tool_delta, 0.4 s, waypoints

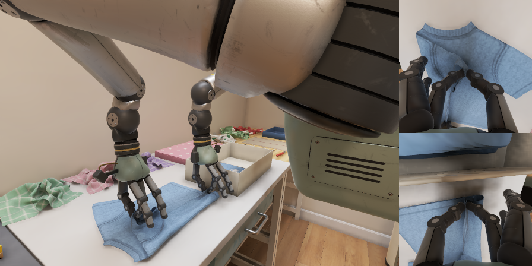R 40 322 690, 14 99 -9, 83 -17 -54, 0, tips 0 -9 146, 23 78 145, 0 8 148, -23 78 145. L -148 310 511, 14 98 -10, -82 17 54, 0, tips 0 9 146, 23 -77 145, 0 -7 148, -23 -77 145. Base. Camera 352, 1 19 98, 100 -5 0

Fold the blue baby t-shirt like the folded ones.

R500499503t500519491i500500500m500472485r500500500 L499506506t500482491i500500500m500528484r500500500 B500500500
